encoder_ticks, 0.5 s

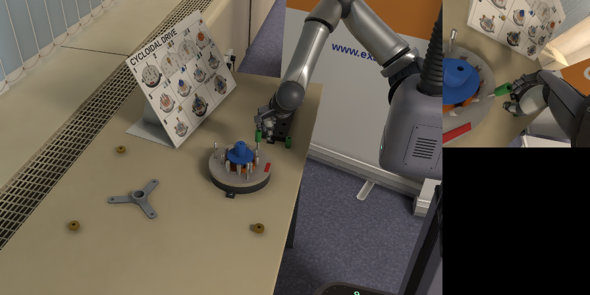R joints 131 21 48 122 88 80 -37, 432 -82 94, 0 0 -100, 59 -81 0, 28, tips 12 19 104, 20 60 105, 5 60 105, -8 34 55. Torso joints 755. Base. Camera 238 1022 903, 22 -76 -61, -96 -28 0
3534,2289,2593,3432,3047,2963,1625,28,12,19,104,20,60,105,5,60,105,-8,34,55,755,0,0,2048

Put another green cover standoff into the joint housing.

3576,2404,2494,3585,3014,2977,1760,33,12,16,104,20,62,105,5,62,105,-8,33,56,755,0,0,2048
